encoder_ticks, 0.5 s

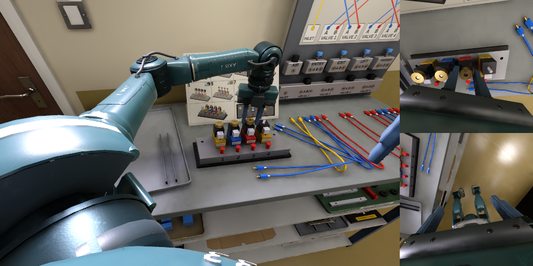R joints 125 25 -89 103 -55 97 -99, 349 -51 1206, 0 0 -100, 0 -100 0, 110. L joints 90 44 -84 79 -91 97 -110, 542 279 1020, 0 1 -100, 58 -82 -1, 33. Torso joints 420. Base. Head 46 40. Camera 89 61 1358, 54 55 -64, 72 -70 0
3475,2331,1034,3222,1424,3155,922,110,3071,2550,1096,2945,1007,3147,796,33,420,0,0,2048,2569,2502

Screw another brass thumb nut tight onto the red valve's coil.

3473,2332,1033,3225,1421,3152,923,110,3063,2553,1103,2948,1004,3143,1526,33,423,0,0,2048,2567,2502
